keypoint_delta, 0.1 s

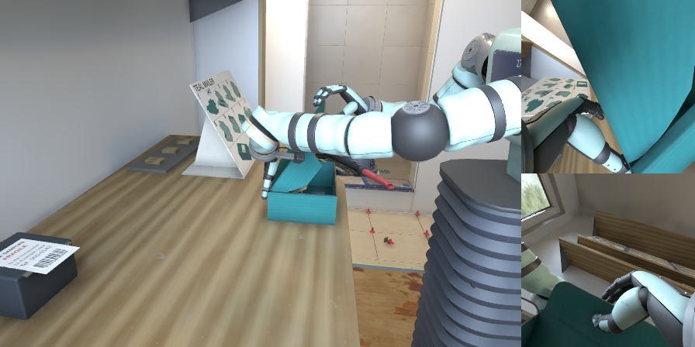R 143 180 896, -86 35 -37, -40 -91 7, 25, tips 13 20 104, 17 58 105, 3 57 105. L 17 355 867, -9 99 10, -13 9 -99, 81, tips 12 9 104, 18 -87 105, 3 -88 105. Base. Camera 416, 0 35 94, 100 0 0

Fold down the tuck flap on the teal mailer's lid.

R495507501496495500502508499t500504500i500496500m500495500 L500500500t499501500i500501500m500500500 B500500500
